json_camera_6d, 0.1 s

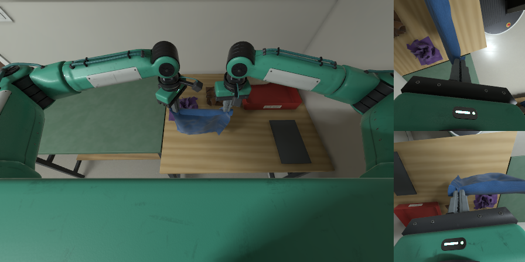R 115 -89 599, -1 49 87, -99 9 -6, 3. L -80 -88 596, 2 49 87, -50 76 -42, 3. Base. Head 0 60. Camera 815, 0 -50 -87
{"right": {"position": [0.115, -0.089, 0.599], "rotation": [0.112, 0.868, -0.484, -0.994, 0.093, -0.063], "gripper": 0.003}, "left": {"position": [-0.080, -0.088, 0.596], "rotation": [0.868, 0.425, -0.257, -0.496, 0.759, -0.422], "gripper": 0.003}, "base": [0.000, 0.000, 0.000], "head": [-0.001, 1.046]}

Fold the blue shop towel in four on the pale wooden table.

{"right": {"position": [0.115, -0.061, 0.591], "rotation": [0.172, 0.859, -0.481, -0.985, 0.149, -0.086], "gripper": 0.005}, "left": {"position": [-0.080, -0.060, 0.588], "rotation": [0.908, 0.359, -0.215, -0.419, 0.787, -0.453], "gripper": 0.004}, "base": [0.000, 0.000, 0.000], "head": [0.001, 1.046]}
